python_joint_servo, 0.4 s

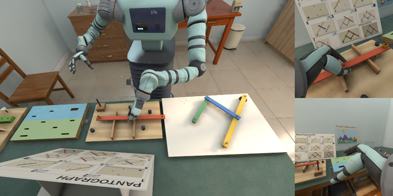R joints -33 42 19 144 40 -29 74, 358 -328 957, 61 55 -57, 79 -50 37, 81, tips 13 -10 103, 18 89 104, 3 90 105. L joints 48 17 -41 90 38 -76 99, 564 -37 848, 8 -53 -85, -99 -15 1, 7, tips 13 -25 104, 13 -53 105, 6 -36 56. Torso joints 232. Base. Camera 887 139 1380, -64 -15 -75, -16 99 -7
right.servo_j([-0.580, 0.738, 0.340, 2.509, 0.693, -0.503, 1.291])
right.gripper.move(0.081)
right.move_thumb(0.013, -0.010, 0.103)
right.move_index(0.018, 0.089, 0.104)
right.move_middle(0.003, 0.090, 0.105)
left.servo_j([0.840, 0.298, -0.720, 1.574, 0.668, -1.324, 1.730])
left.gripper.move(0.007)
left.move_thumb(0.013, -0.025, 0.104)
left.move_index(0.013, -0.053, 0.105)
left.move_middle(0.006, -0.036, 0.056)
torso.move(0.232)
base.move(0.000, 0.000, 0.000)

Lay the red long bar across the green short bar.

left.servo_j([0.903, 0.309, -0.669, 1.655, 0.782, -1.488, 1.782])
left.gripper.move(0.000)
left.move_thumb(0.014, -0.034, 0.101)
left.move_index(0.014, -0.043, 0.102)
left.move_middle(0.006, -0.038, 0.053)
